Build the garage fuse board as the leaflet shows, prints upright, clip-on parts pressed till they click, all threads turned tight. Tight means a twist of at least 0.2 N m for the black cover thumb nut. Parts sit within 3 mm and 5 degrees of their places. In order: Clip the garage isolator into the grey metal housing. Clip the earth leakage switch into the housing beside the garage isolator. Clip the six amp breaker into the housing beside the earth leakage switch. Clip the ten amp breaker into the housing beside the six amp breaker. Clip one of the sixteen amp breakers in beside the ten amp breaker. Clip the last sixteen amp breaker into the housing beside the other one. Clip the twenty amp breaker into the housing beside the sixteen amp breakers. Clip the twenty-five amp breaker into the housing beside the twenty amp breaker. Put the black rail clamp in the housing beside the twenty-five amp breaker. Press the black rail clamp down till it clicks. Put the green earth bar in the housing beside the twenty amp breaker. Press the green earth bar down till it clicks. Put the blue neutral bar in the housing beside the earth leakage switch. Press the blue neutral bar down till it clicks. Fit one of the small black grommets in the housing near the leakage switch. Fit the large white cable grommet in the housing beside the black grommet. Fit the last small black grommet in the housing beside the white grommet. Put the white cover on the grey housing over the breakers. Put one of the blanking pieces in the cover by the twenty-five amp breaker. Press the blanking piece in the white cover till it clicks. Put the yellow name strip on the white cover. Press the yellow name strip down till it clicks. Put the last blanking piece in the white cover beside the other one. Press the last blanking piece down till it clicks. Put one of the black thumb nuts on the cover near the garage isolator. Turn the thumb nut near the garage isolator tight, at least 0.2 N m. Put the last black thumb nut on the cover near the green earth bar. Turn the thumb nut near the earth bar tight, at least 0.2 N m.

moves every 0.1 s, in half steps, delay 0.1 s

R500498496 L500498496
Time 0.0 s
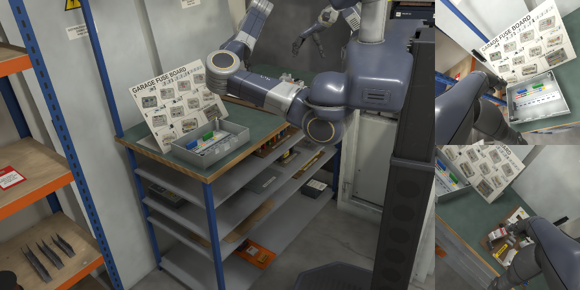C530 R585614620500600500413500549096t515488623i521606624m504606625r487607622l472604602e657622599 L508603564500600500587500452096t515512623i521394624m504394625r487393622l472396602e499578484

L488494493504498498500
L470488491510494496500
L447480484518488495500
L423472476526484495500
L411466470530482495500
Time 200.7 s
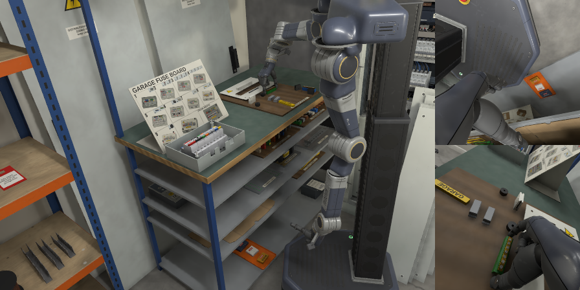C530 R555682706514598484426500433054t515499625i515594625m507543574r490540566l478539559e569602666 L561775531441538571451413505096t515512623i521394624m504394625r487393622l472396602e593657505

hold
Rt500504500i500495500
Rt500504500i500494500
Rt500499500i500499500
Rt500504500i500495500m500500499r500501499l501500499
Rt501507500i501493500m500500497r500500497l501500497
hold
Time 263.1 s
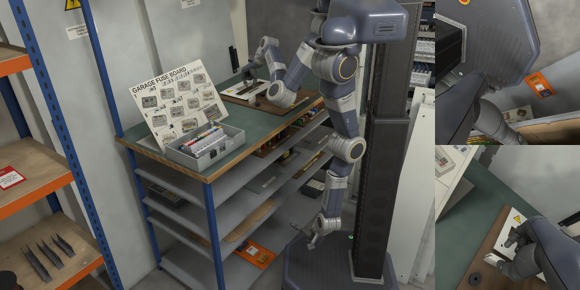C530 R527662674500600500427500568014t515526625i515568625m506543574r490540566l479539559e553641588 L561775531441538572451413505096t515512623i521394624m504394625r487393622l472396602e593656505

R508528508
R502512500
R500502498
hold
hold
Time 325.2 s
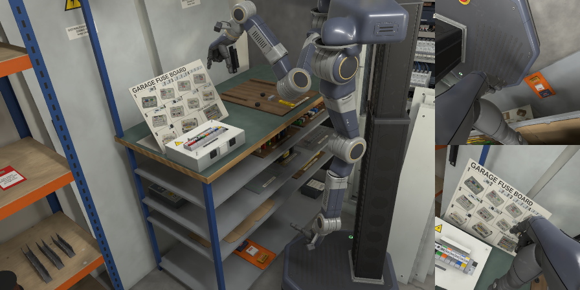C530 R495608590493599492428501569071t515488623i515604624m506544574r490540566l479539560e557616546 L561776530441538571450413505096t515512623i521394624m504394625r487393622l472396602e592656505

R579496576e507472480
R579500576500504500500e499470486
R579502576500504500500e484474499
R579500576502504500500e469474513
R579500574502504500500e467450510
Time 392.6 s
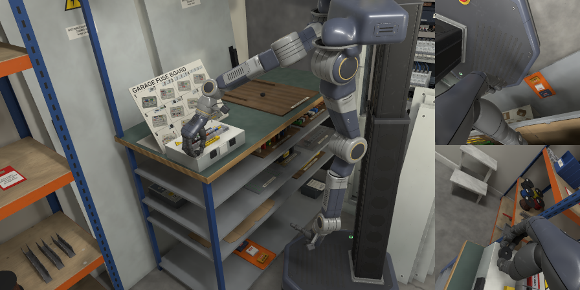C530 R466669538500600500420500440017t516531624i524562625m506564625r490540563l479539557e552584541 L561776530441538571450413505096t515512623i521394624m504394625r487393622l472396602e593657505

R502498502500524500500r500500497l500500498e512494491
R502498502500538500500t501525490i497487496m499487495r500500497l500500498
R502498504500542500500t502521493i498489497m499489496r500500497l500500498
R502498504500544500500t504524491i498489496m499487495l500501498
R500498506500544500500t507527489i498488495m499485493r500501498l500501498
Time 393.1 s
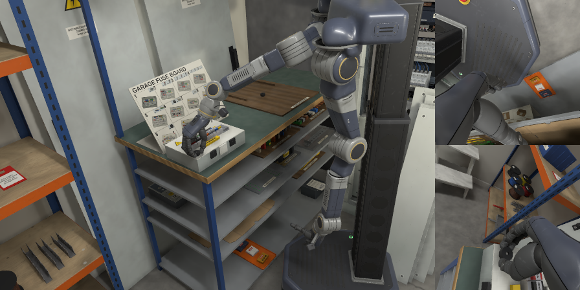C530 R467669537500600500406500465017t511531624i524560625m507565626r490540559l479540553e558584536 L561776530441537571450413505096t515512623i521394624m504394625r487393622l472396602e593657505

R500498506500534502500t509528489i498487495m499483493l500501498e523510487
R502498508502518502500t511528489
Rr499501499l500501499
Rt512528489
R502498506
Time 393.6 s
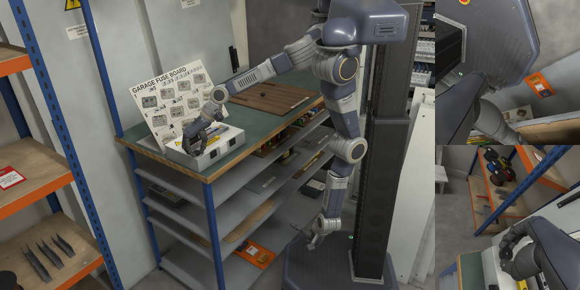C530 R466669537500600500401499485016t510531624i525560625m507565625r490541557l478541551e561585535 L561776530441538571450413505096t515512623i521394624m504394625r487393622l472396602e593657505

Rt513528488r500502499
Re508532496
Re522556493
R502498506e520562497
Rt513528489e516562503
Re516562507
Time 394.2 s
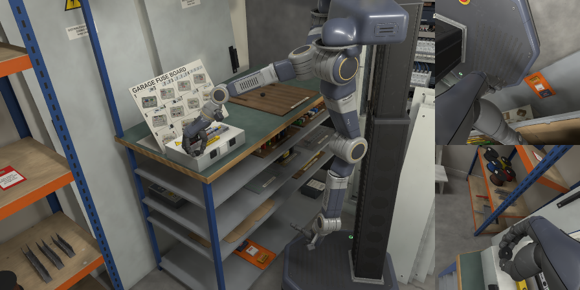C530 R466669537500600500401500485016t511531623i525560625m507565625r490543556l478542551e565595534 L561776530441538571450413505096t515512623i521394624m504394625r487393622l472396602e594657505

Re514562511
Rt513529488m498484492e511560515
Re507562520
Re505560524
Rt513529488i496486494m499485493e503556528
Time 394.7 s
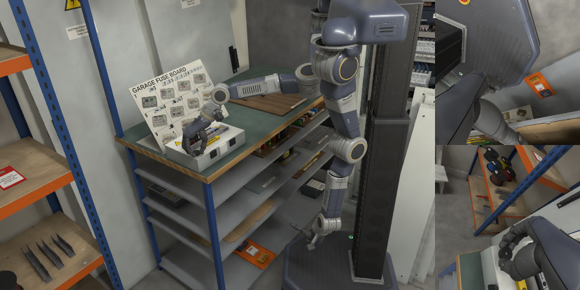C530 R466669537500600500401500484016t513531624i525560625m506564625r490543556l478542551e569612537 L561776530441538571450413505096t515512623i521394624m504394625r487393622l472396602e593657505

Re499554532
Re496552534
Re494548536
Re492544540
R502498506e490540542
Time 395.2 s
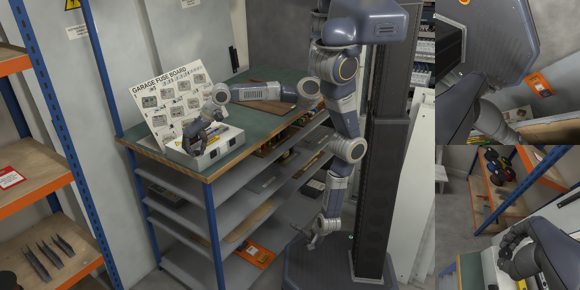C530 R466669537500600500401500484016t516531624i524560625m505564625r490543556l478542551e569626545 L561776530441538571450413505096t515512623i521394624m504394625r487393622l472396602e593657505

Rt499522491m501484493e488538541
Rt491511496i498488496m501487495e486534541
Rm500488495e486530543
Rt492505498i499491497m500490496r500499501l500500501e486522537
R510496510500500498500t492492503i500501499m500498498r500498503
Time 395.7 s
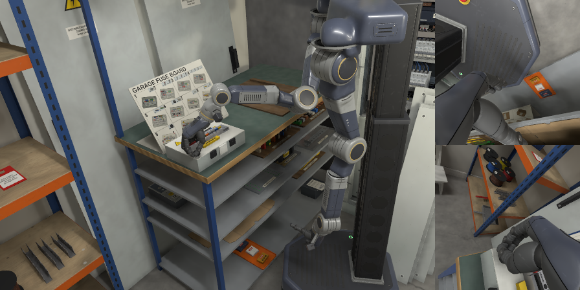C530 R465669537499600500401499485000t528550618i523557624m506561625r490543556l478542551e566636556 L561776530441538572450413505096t515512623i521394624m504394625r487393622l472396602e593657505

Rt489476506i501512501m501508500r500499505l501499504e493506512
R508494510t489471507i501515501m500511501r500499505l501498505
R507492512t487468506i500512501m501511501
R505488512t485474502m500505500r500500502
R507470514500502498500t494492500r500500502l500500502
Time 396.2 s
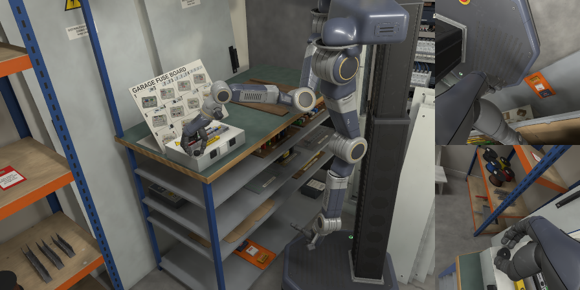C530 R466668538499600500401499486032t519525624i524571626m506572625r490541562l479540556e565637560 L561775530441537572451413505096t515512623i521394624m504394625r487393622l472396602e593657505

R517452527500508500500t500502500r500500502
R530452549500516500500t503506500r500500502l500500502
R541472576500522500500
R548490592500528498500r500499501
R549498598500530498500r500499501e531528519
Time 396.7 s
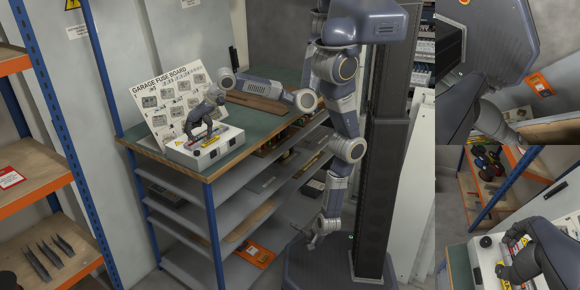C530 R472658549499600500400499497038t515520624i524573626m506573625r490541565l478540559e568640561 L561776530441537572450413505096t515512623i521394624m504394625r487393622l472396602e593657505

R547500598500528500500l501499501e531526519
R548500596502528500500
R548500596502530498500r500500501
R548500594500528498500
R548500594500528498500
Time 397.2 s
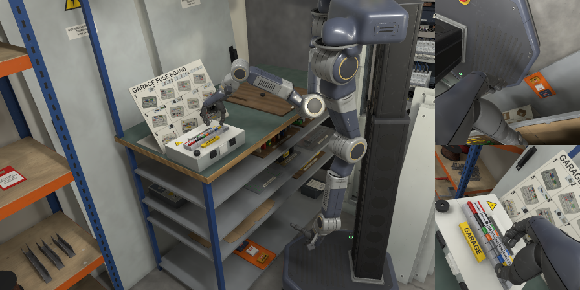C530 R485658576499600500403500525037t515520624i524573626m506573625r490540566l479539560e577648567 L561776530441538571450413505096t515512623i521394624m504394625r487393622l472396602e593657505

R548500596500528500500
R550500596500530500500
R550500594500530498500e515510519
R548500594502528498500e511508515
R546500594502528500500
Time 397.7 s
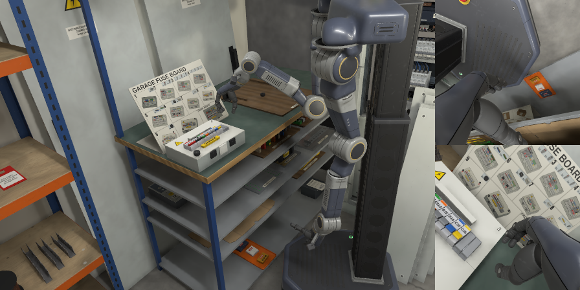C530 R500658605500600499415500553037t515520624i524573626m506573625r490540566l479539560e583653576 L561775530441538571450413505096t515512623i521394624m504394625r487393622l472396602e593657505

R548500594500528500500
R550498594500528500500
R548498594500530500500
R548500594500530498500
R548500594502528498500e480496505
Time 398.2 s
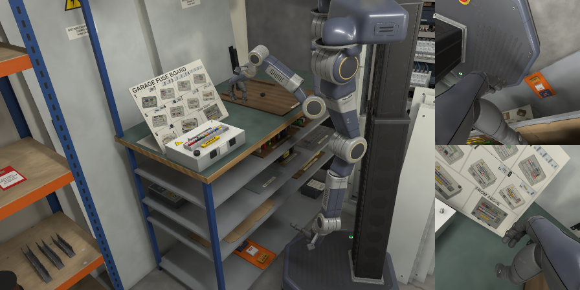C530 R513658631500600499433500574037t515520624i524573626m506573625r490540566l479539560e582654581 L561775530441538571451413505096t515512623i521394624m504394625r487393622l472396602e593657505

R548498592502528500500
R548498592502528500500
R548500594500528500500
R548500594500530500500
R548498594502530500500
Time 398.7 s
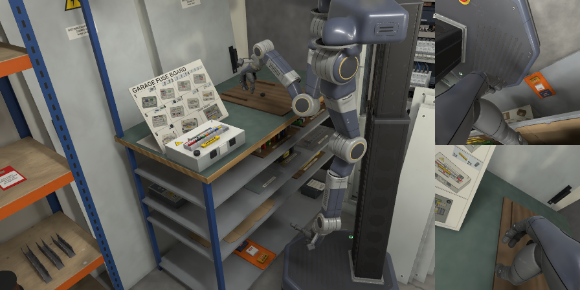C530 R524658655500600499453501588037t515520624i524573626m506573625r490540566l479539560e575653583 L561775530441538571450413505096t515512623i521394624m504394625r487393622l472396602e593657505

R548498592502528500500
R548498592502528500500e442478533
R548502592502528500500e444476539
R548510590502528500500
R539528576502524500500
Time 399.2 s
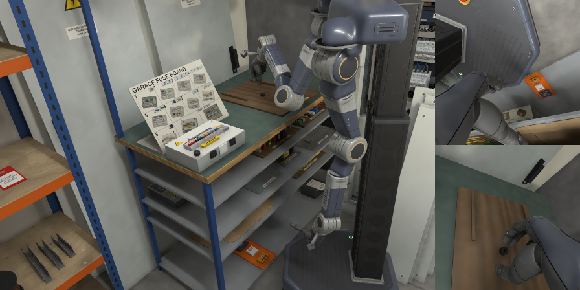C530 R538659681500600499479501598037t515520624i524573626m506573625r490540566l479539560e559647592 L561776530441538571451413505096t515512623i521394624m504394625r487393622l472396602e593657505

R528554553502516500500
R515564529502510500500
R506554508
R502534498
R500514496
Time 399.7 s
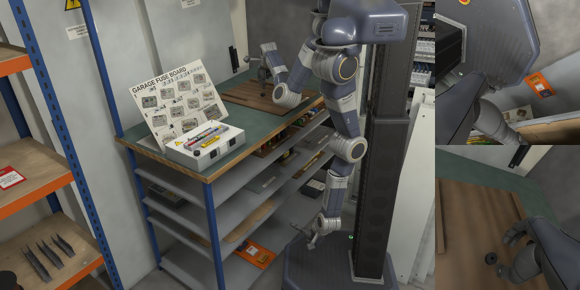C530 R544672695500600500493500600037t515520624i524573626m506573625r490540566l479539560e560648598 L561775531441538571451413505096t515512623i521394624m504394625r487393622l472396602e593657505

hold
hold
hold
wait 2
R502498496
hold
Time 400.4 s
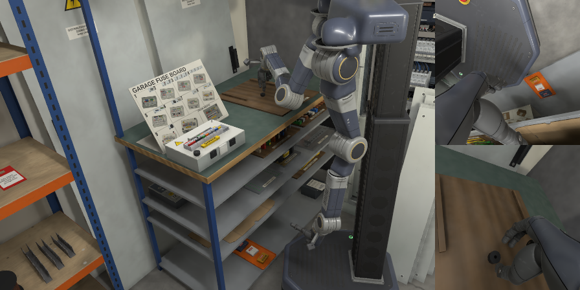C530 R544674694500600500493500600037t515520624i524573626m506573625r490540566l479539560e562649597 L561775531441538571451413505096t515512623i521394624m504394625r487393622l472396602e593657505

R502498496
hold
hold
R502516496
R500534494
R498540496498500500500
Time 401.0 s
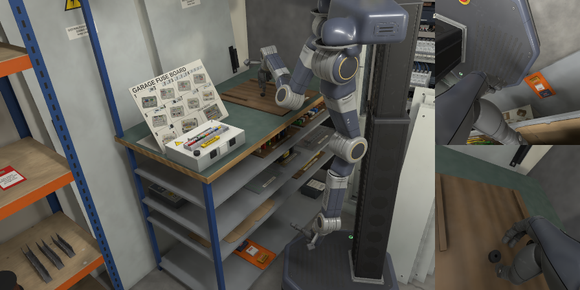C530 R544676693500600500493500600037t515520624i524573626m506573625r490540566l479539560e564650595 L561775531441538571450413505096t515512623i521394624m504394625r487393622l472396602e593657505

R500534498
R502520500
hold
hold
hold
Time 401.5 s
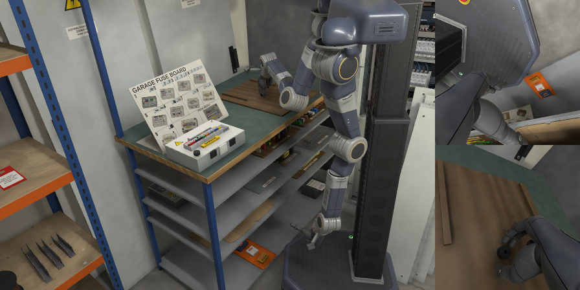C530 R544682693500600499493501600037t515520624i524573626m506573625r490540566l479539560e566651595 L561775531441538571451413505096t515512623i521394624m504394625r487393622l472396602e593657505

Rt500505500i500495500m500496500
hold
Ri500494500m500496500
Rt500504500i500494500m500496500
Rt500504500i500494500m500496500
Rt500504500i500494500m500496500
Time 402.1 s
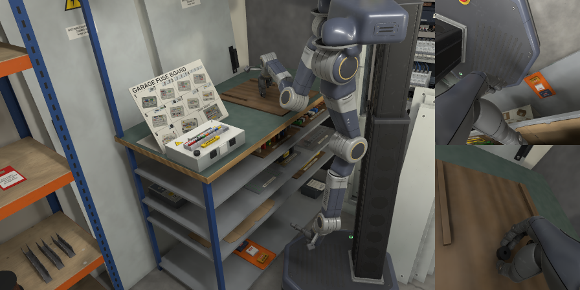C530 R544682693500600499493501600024t515526624i524565626m506567625r490540566l479539560e566651595 L561775531441538571451413505096t515512623i521394624m504394625r487393622l472396602e593657505

Rt500499500i500499499m500496500
Ri500500499m500496500
Rm500496501
Rm500496500
Rm500495500
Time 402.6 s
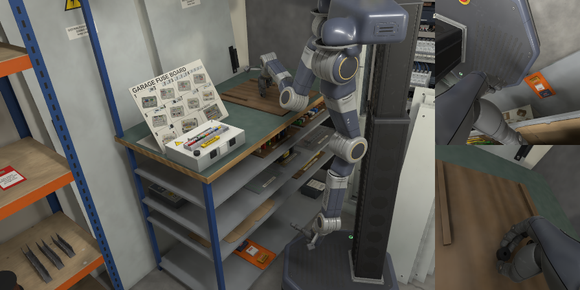C530 R544682693500600499493501600022t515525624i524563625m506561626r490540566l479539560e566651595 L561775531441538571451413505096t515512623i521394624m504394625r487393622l472396602e593657505

Rt500505499i500499500m500499499r500500499
Rt500507499r500500497l500500498
Rt500507499i500498500m500499499l500500497
R502496498t500505499m500497499r500500497
R502494498r500500497l500501498
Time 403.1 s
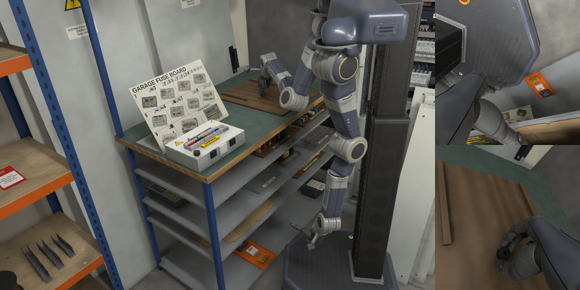C530 R544682693500600499493501600020t515527624i524563625m506561626r490540564l479539557e566651595 L561775531441538571451413505096t515512623i521394624m504394625r487393622l472396602e593657505

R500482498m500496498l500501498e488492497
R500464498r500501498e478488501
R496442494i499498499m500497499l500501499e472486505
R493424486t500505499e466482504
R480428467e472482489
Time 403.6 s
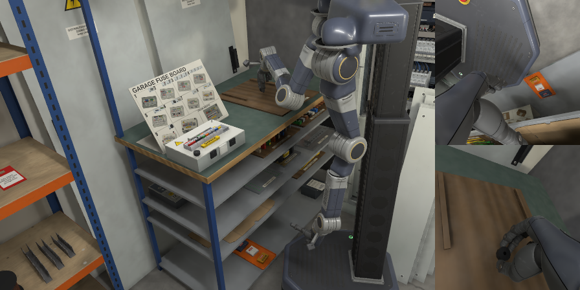C530 R543672692500600499493501600020t515527624i524563625m506561625r490541561l478540555e562649596 L561776531441538571451413505096t515512623i521394624m504394625r487393622l472396602e593657505

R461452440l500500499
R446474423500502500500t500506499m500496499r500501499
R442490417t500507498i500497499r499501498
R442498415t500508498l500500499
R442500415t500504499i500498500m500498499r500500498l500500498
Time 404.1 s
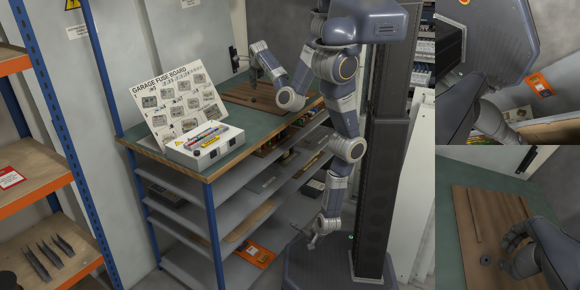C530 R530663674500600500494500600011t515532623i523561624m506557625r490542559l478541554e561647587 L561776530441538571450413505096t515512623i521394624m504394625r487393622l472396602e593657505

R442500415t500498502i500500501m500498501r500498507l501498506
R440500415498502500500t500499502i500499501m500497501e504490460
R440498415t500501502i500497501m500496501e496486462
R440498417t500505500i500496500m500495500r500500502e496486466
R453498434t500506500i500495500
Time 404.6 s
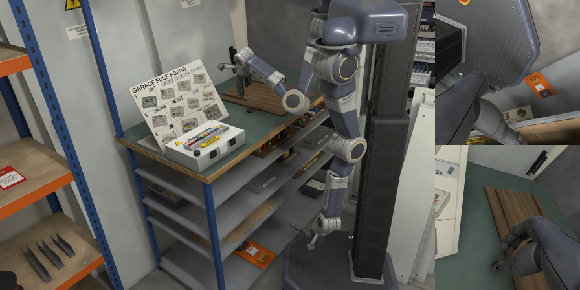C530 R511663649500600499495501600005t515535625i524558626m506552626r490540566l479539560e565646575 L561776530441538571450413505096t515512623i521394624m504394625r487393622l472396602e593657505

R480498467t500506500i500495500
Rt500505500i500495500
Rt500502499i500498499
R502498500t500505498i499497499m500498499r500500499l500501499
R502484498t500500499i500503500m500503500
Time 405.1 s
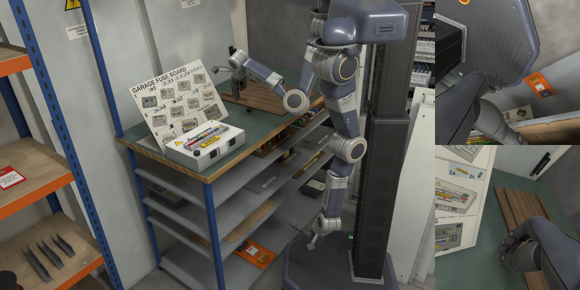C530 R508663644500600499495501600000t515540624i524552625m506551626r490540566l479539560e565645573 L561775530441538571451413505096t515512623i521394624m504394625r487393622l472396602e593657505

R502464500t499486501i501516502m501517501
R508446510t500473501i501527501m500524501r500500501l500500501
R517434521t500473500i500522500m500527500
R534444544i499516499
R549466564
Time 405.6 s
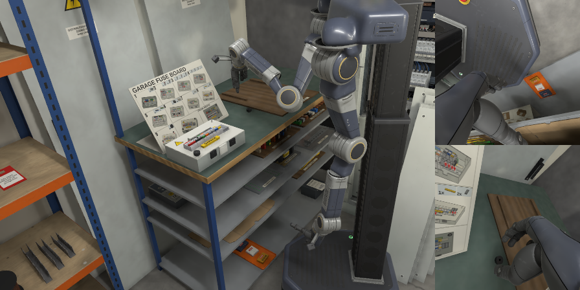C530 R510651648500600499495501600048t515515625i524577626m507578626r490540566l478539560e558641573 L561776530441538571450413505096t515512623i521394624m504394625r487393622l472396602e593657505

R557486575
R558496579e482498533
R558500579502498500500e480498537
R558500579e480498543
R558498577
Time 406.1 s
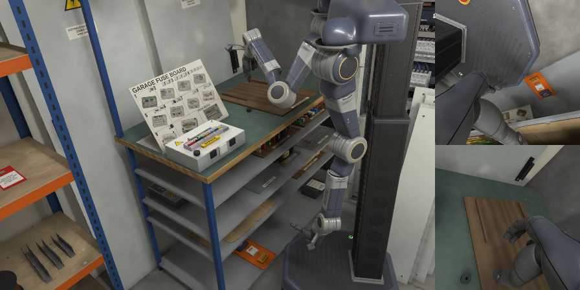C530 R526648669500600499494501600057t515510624i523583626m507583626r490540566l478539560e552640582 L561776530441538571451413505096t515512623i521394624m504394625r487393622l472396602e593657505

R558498577
R557500575
R553498569500498500500
R544498554
R530498539
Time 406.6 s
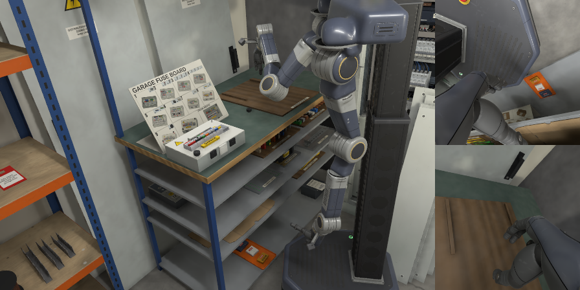C530 R542648690500600498493502600057t515510624i523583626m507583626r490540566l478539560e546637600 L561775531441538571451413505096t515512623i521394624m504394625r487393622l472396602e593657505

R517498521
R506498506
hold
hold
R493506482500496500500t500503500i500499499m499498499
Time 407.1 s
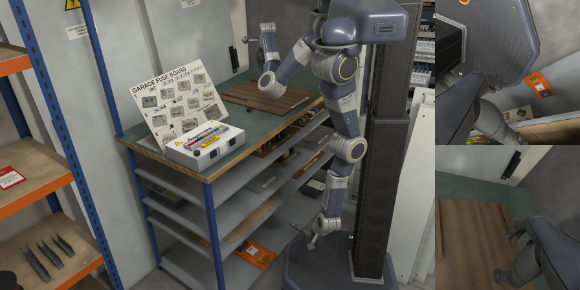C530 R544648694500600499493501600057t515510624i523583626m507583626r490540566l478539560e546637603 L561775531441538571451413505096t515512623i521394624m504394625r487393622l472396602e593657505

R484514463500492500500t500506500i500491499m499494499
R475520445502488500500i500495500
R465526432502486500500t500505500i500495500m500495500e539528440
R461530424500484500500t500504500i500496500m500496500
R460530422500482502500t500504500m500496500
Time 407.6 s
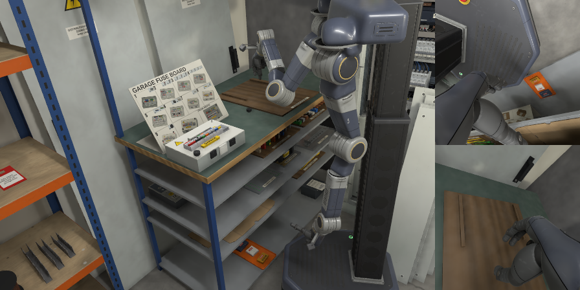C530 R535654678500600500481500598043t515518624i523575625m506576625r490540566l478539560e555644589 L561775531441538571450413505096t515512623i521394624m504394625r487393622l472396602e593657505

R460530422500482500500t500502500i500499500m500499500r500500499l501500499
R459534424498482500500t500506499i500497500m500497500r500500497l501500497
R461540428498482500500t500501500i500499500m500499500r500501500l501500500
R467548436500484500500t500505500i500497500m500497500r500500499l500500499e569522479
R478556457500490500500t500498500i500501500m500501500r500500502l500500502
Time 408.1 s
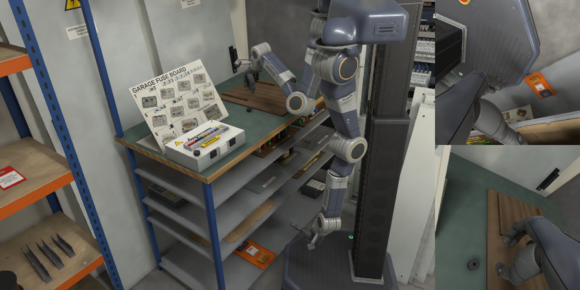C530 R525664660500600500466500594035t515522624i523572625m506572625r490540565l479539559e570651581 L561776530441538571450413505096t515512623i521394624m504394625r487393622l472396602e593657505

R489556475498494502500t500498500l500500501
R497542488r500500501
R500526496500500500500
R500512498
hold
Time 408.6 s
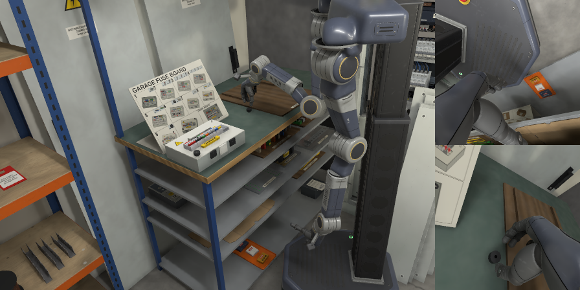C530 R522676655500600500463500593037t515521624i523573625m506573625r490540566l479539560e584655581 L561775531441538571450413505096t515512623i521394624m504394625r487393622l472396602e593657505

hold
hold
R504516498500510500500
R504534496500520500500
R504540498500516500500
R502536500
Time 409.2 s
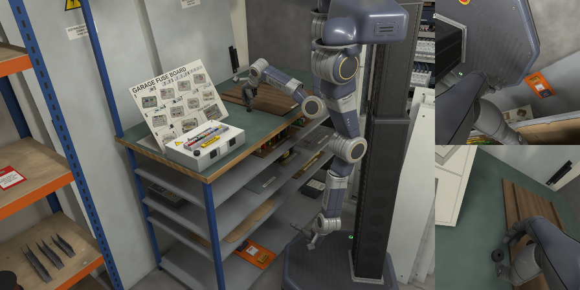C530 R522679655500600500470500595037t515521624i523573625m506573625r490540566l479539560e586655581 L561776530441538571450413505096t515512623i521394624m504394625r487393622l472396602e593657505

R502522500
hold
hold
hold
Rt500504500i500496500m500496500
hold
